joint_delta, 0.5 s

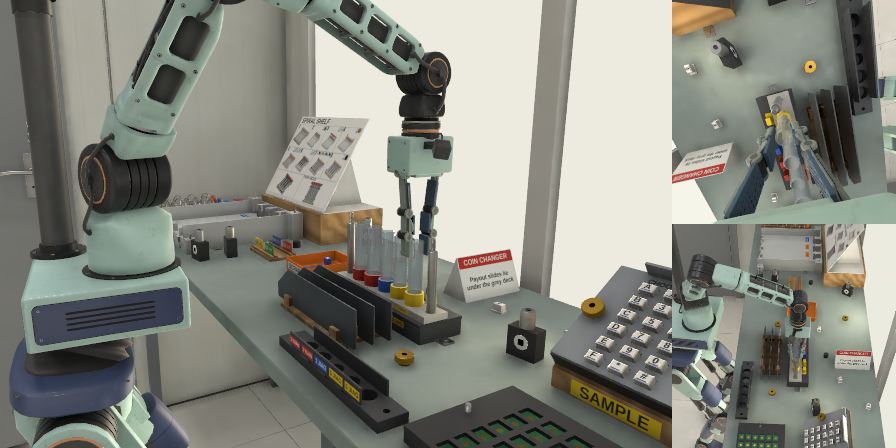R joints 64 34 61 103 -33 64 -86, 477 -148 158, 0 0 -100, -100 -8 0, 25. Torso joints 354. Base. Camera -27 -887 383, 42 88 -21, 90 -43 0

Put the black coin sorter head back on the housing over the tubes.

R500500500501500499500536 B500500500
